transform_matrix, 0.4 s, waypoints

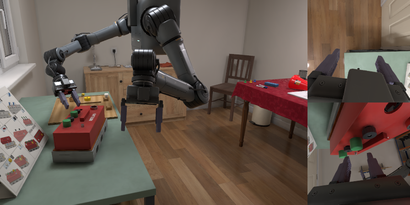R 423 165 185, -32 72 -61, -91 -41 -1, 42. L 221 596 228, 16 41 -90, 98 -19 9, 94. Base. Camera 380 1214 511, -29 -91 -31, -95 30 1
right matrix: 0.256 -0.912 -0.320 0.423 -0.554 -0.410 0.725 0.165 -0.792 -0.008 -0.610 0.185; gripper: 0.042
left matrix: 0.134 0.978 0.163 0.221 0.890 -0.191 0.414 0.596 0.436 0.090 -0.896 0.228; gripper: 0.094
base: 0.000 0.000 0.000

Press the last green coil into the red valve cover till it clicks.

right matrix: 0.289 -0.923 -0.255 0.426 -0.673 -0.385 0.632 0.022 -0.681 -0.011 -0.732 0.183
left matrix: 0.134 0.978 0.162 0.221 0.890 -0.191 0.414 0.595 0.436 0.089 -0.896 0.227
